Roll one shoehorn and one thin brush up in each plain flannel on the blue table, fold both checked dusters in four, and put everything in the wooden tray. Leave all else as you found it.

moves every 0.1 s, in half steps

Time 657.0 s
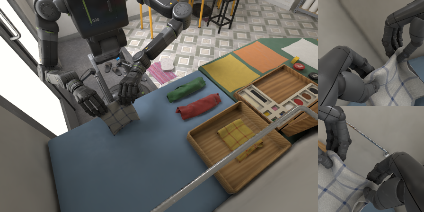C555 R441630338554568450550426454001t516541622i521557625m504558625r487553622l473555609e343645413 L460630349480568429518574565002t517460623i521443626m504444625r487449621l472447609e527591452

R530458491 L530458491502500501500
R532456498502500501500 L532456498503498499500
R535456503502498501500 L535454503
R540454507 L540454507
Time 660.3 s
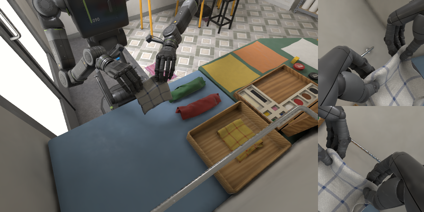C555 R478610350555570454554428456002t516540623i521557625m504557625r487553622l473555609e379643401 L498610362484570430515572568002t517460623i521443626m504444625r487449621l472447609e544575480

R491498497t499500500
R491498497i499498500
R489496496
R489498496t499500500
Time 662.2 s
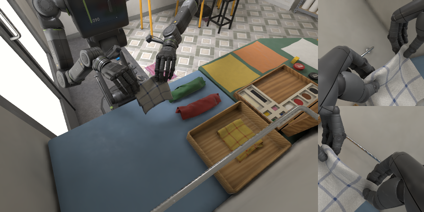C555 R475610348555570454554428455002t516539624i521556625m504556625r487552622l473554609e377643400 L498610362484570430515572568002t517460623i521443626m504444625r487449621l472447609e544575480

Rr500499500l500499500
Rt500505499i500496499m500498499
hold
Rr500499500l500499500
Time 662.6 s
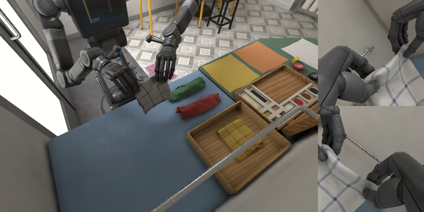C555 R475610348555570454554428456002t516539624i521556625m504556625r487551622l473553609e377643400 L498610362484570430515572568002t517460623i521443626m504444625r487449621l472447609e544575480

Rm500497499r500499500 B504503500
Rt500506498l500499500 B512509500
Rr500499500 B522515501
Ri500495498 B532521501
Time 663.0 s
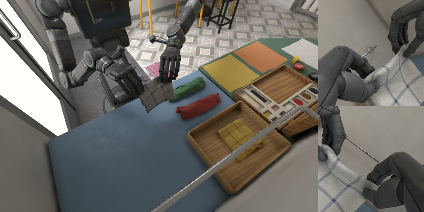C555 R481609346556569454553428456002t516539624i521556626m504556625r487550622l473552609e382643397 L504609360485570430515572568002t517460623i521443626m504444625r487449621l472447609e549575477

R508502496 B540527501
B545532501
B549535501
B552536501
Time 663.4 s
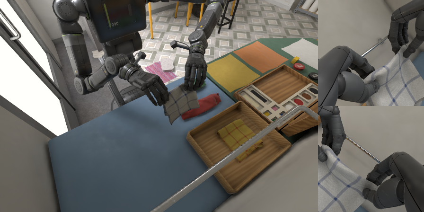C555 R502610336556570454554428456002t516539624i521556625m504556625r487550622l473552609e404643388 L525610351485570430515572568002t517460623i521443626m504444625r487449621l472447609e571575468

B552536502
B551535502
B548534501
B542529501
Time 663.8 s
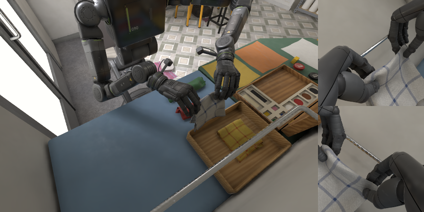C555 R531610324555570455554428456002t516539624i521556625m504556625r487550622l473552609e429643376 L554610339485570430514572568002t517460623i521443626m504444625r487449621l472447609e596575458

B536525501
B528519501
B519513500
B509506500
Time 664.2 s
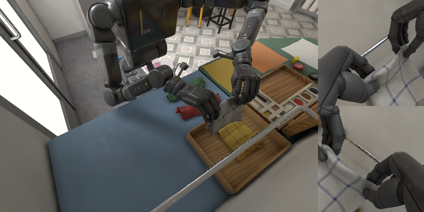C555 R543610319556570455554428456002t516539624i521556625m504556625r487550622l473552609e444643370 L566610334485570430514572568002t517460623i521443626m504444625r487449621l472447609e610574452

hold
hold
hold
hold
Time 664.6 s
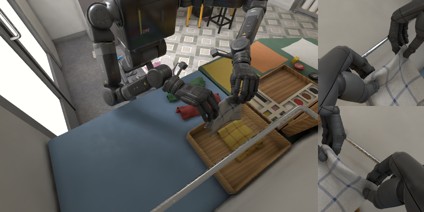C555 R543609320556570455554428456002t516539624i521556625m504556625r487550622l473552609e444643370 L565609334485570430515572568002t517460623i521443626m504444625r487449621l472447609e611575452

hold
hold
hold
hold
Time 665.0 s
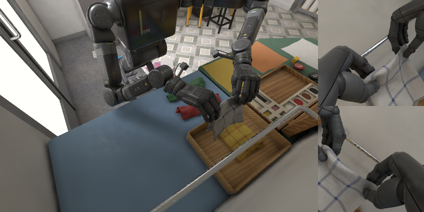C555 R543610319556570455554428456002t516539624i521556625m504556625r487550622l473552609e444643370 L566610333485570430514572568002t517460623i521443626m504444625r487449621l472447609e611575452

hold
hold
hold
hold
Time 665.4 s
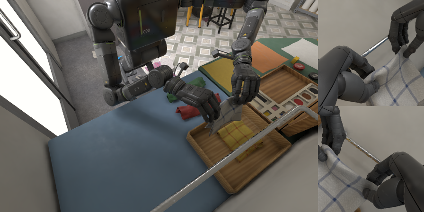C555 R543610319556570455554428456002t516539624i521556625m504556625r487550622l473552609e444643370 L566610334485570430514572568002t517460623i521443626m504444625r487449621l472447609e611575452

hold
hold
hold
hold
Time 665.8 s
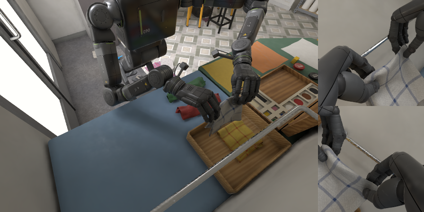C555 R543610319556570455554428456002t516539624i521556625m504556625r487550622l473552609e444643370 L566610334485570430514572568002t517460623i521443626m504444625r487449621l472447609e611575452

hold
hold
hold
hold
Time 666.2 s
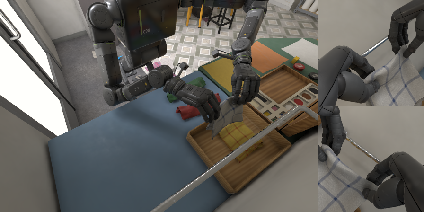C555 R543610319556570455554428456002t516539624i521556625m504556625r487550622l473552609e444643370 L566610334485570430514572568002t517460623i521443626m504444625r487449621l472447609e611575452

hold
hold
hold
hold
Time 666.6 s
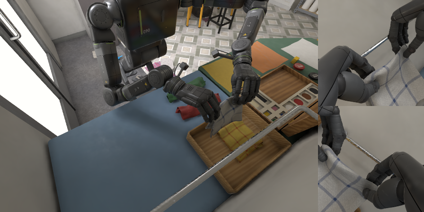C555 R543610319556570455554428456002t516539624i521556625m504556625r487550622l473552609e444643370 L566610334485570430514572568002t517460623i521443626m504444625r487449621l472447609e611575452

hold
hold
hold
hold
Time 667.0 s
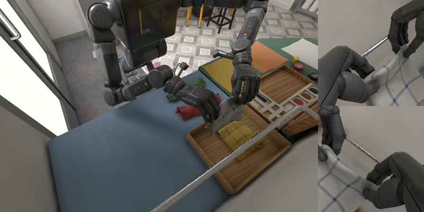C555 R543610319556570455554428456002t516539624i521556625m504556625r487550622l473552609e444643370 L566610334485570430514572568002t517460623i521443626m504444625r487449621l472447609e611575452

hold
R503504492 L503504492
R508512482 L508512482
R512520470 L512518470
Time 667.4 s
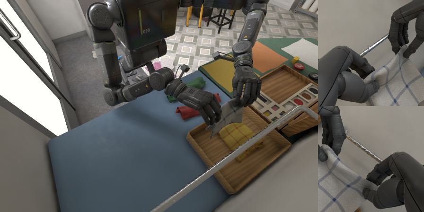C555 R545612317556570455554428456002t516539624i521556625m504556625r487550622l473552609e445642370 L567611331485570430514572568002t517460623i521443626m504444625r487449621l472447609e610577450

R514522465500498500500 L517522463500498500500
R517522462 L517522462
R517522462 L517522462
R517524462 L517522462498498499500
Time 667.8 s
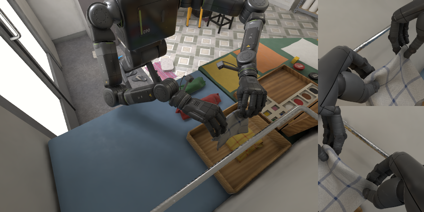C555 R548616310556570456555429456002t516539624i521556625m504556625r487550622l473552609e446641367 L571616324485570430514572568002t517460623i521443626m504444625r487449621l472447609e608584445

R516524461498498499500 L517524462
R516522461 L517524462
R516522461501498498500 L517522462500498500500
R518518460 L518518460
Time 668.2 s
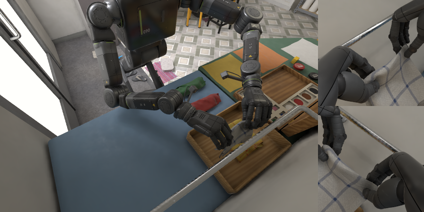C555 R552621301557570456555428457002t516539624i521556625m504556625r487550622l473552609e447638364 L575621315486569429513572568002t517460623i521443626m504444625r487449621l472447609e604593440

R518516460500498500500 L518516460500498500500
R520510460 L521512458
R521508458 L521508458
R523506457 L521504457
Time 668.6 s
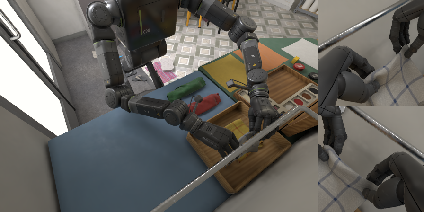C555 R558625291557570457555428458002t516539624i521556625m504556625r487550622l473552609e451633360 L580625305486570430513572568002t517460623i521443626m504444625r487449621l472447609e598600433

R521506458 L522504459
R519506462 L521506463e457528460
R517506468 L519508469e458524462
R515506475 L515508475e462516468
